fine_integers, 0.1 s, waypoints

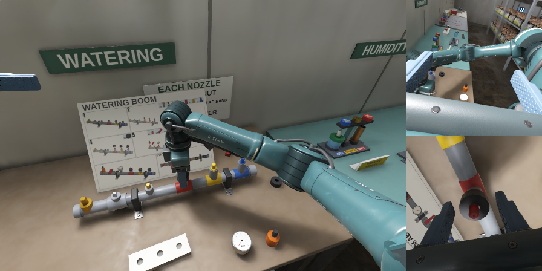R 508 -74 100, 0 -1 -100, -99 16 0, 58. L 362 141 449, -8 -99 -7, -100 8 0, 110. Base. Camera 113 -24 549, 77 -22 -60, -28 -96 0
50808,-7379,9978,20328,-23898,99,5766,36204,14095,44896,11989,-12986,11178,11000,0,0,0

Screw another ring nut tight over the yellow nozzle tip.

50825,-7616,12792,20332,-23894,93,5766,36179,14097,44965,11989,-12987,11178,11000,-33,-12,-4
